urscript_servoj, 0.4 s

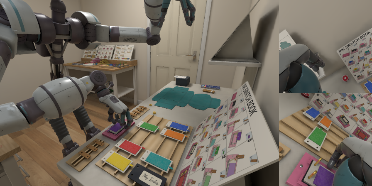R joints 65 39 -78 132 12 -96 80, 507 -33 19, 0 -3 -100, 100 -1 0, 35, tips 23 20 138, 23 96 140, 9 54 85. L joints 103 53 -46 118 68 -105 51, 660 240 496, 0 0 -100, -100 0 0, 119, tips 22 14 152, 30 -130 154, 6 -130 154. Torso joints 482. Base. Camera 906 -455 412, -51 78 -36, 84 54 -2
servoj([1.1260, 0.6745, -1.3596, 2.2954, 0.2058, -1.6729, 1.4043]) # right
rq_move(181) # right
set_thumb([0.023, 0.020, 0.138]) # right
set_index([0.023, 0.096, 0.140]) # right
set_middle([0.009, 0.054, 0.085]) # right
servoj([1.7923, 0.9163, -0.7951, 2.0517, 1.1842, -1.8356, 0.8959]) # left
rq_move(0) # left
set_thumb([0.022, 0.014, 0.152]) # left
set_index([0.030, -0.130, 0.154]) # left
set_middle([0.006, -0.130, 0.154]) # left
set_torso([0.482])
set_base([0.000, 0.000, 0.0000])

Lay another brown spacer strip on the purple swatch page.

servoj([1.1297, 0.6741, -1.3537, 2.3029, 0.2130, -1.6818, 1.4018]) # right
rq_move(182) # right
set_index([0.024, 0.095, 0.139]) # right
set_middle([0.009, 0.054, 0.091]) # right
